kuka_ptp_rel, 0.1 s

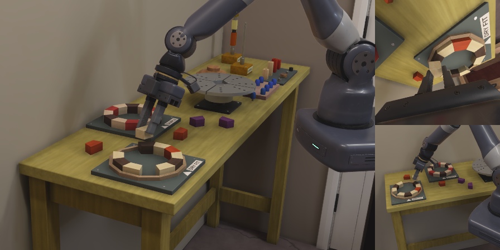R joints 1 44 87 32 29 -59, 614 45 76, 40 24 -89, -53 85 -1, 25. Torso joints 541. Base. Camera 807 1270 552, -22 -91 -35, -98 22 5

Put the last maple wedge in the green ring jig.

PTP_REL {A1 -0.55, A2 1.25, A3 -1.47, A4 -0.91, A5 -0.69, A6 3.02}
GRIP(19.8)
